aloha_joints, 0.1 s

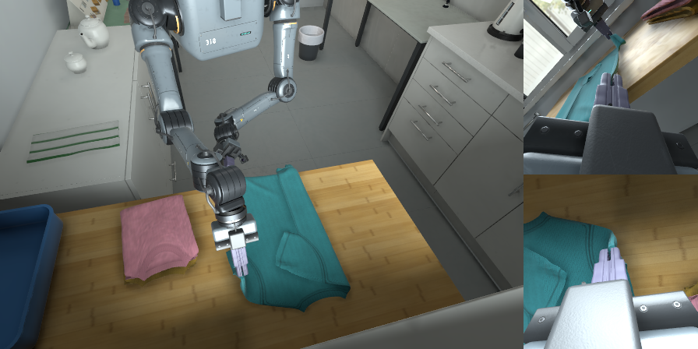R joints 46 9 -4 67 -9 -78 23, 763 -322 953, 55 -14 -82, -25 -97 0, 3. L joints 24 -5 -89 78 64 -13 -38, 462 -206 911, 92 -38 10, -15 -58 -80, 3. Torso joints 388. Base. Camera 991 -425 1600, -53 34 -77, 51 86 3
[0.414, -0.094, -1.560, 1.355, 1.122, -0.227, -0.662, 0.03, 0.801, 0.163, -0.074, 1.161, -0.151, -1.361, 0.398, 0.03, 0.388, 0.000, 0.000, 0.000]

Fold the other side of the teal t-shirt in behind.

[0.389, -0.094, -1.528, 1.364, 1.119, -0.189, -0.553, 0.00, 0.821, 0.154, -0.090, 1.160, -0.142, -1.382, 0.405, 0.06, 0.388, 0.000, 0.000, 0.000]
